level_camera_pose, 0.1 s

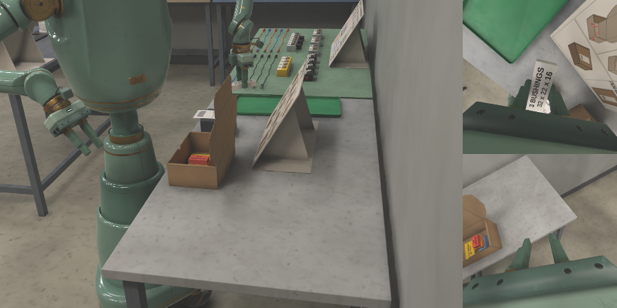R -389 579 1218, 60 74 -31, -48 2 -88, 36. L 14 640 1851, -1 100 -1, 38 -1 -93, 35. Base. Camera 805, -2 45 89, 100 4 0
R403645554560574469452502412036 L504660713499600499538499407035 B500500500

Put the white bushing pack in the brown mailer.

L495663699499600499522499403020
